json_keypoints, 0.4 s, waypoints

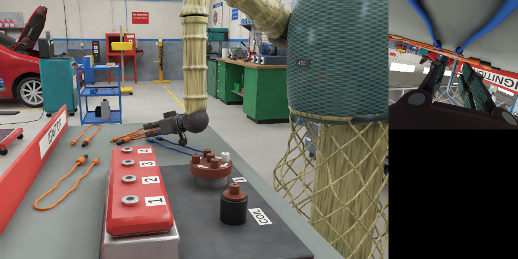R 658 -285 56, 26 -91 -31, 96 27 0, 34. Base. Camera 1167 868 384, -50 -83 -25, -86 51 0
{"arm": {"points": [626.9, -175.2, 93.1, 632.3, -292.3, 55.7, 684.3, -277.5, 55.9]}, "base": [0.0, 0.0, 0.000]}

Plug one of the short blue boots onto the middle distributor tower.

{"arm": {"points": [626.5, -178.2, 62.6, 635.9, -294.7, 26.3, 681.2, -281.5, 26.4]}, "base": [0.2, 0.0, 0.000]}
